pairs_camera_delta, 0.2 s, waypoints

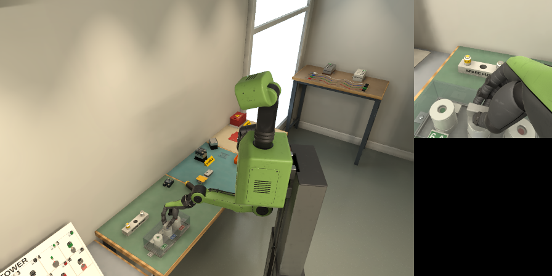R -188 402 1471, -31 94 13, -81 -33 49, 9, tips 15 34 124, 24 58 125, 7 58 125, -11 43 56. Base. Camera 1219, 2 -85 -53

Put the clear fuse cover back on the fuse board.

position x=-1 y=+2 z=+1 grip=-9 thumb thumb_x=+3 thumb_y=+18 thumb_z=-7 index index_x=-2 index_y=-9 index_z=-3 middle middle_x=-1 middle_y=-9 middle_z=-4 ring ring_x=+0 ring_y=+0 ring_z=+0 | base forward=+0 left=+0 turn_left=+0.0
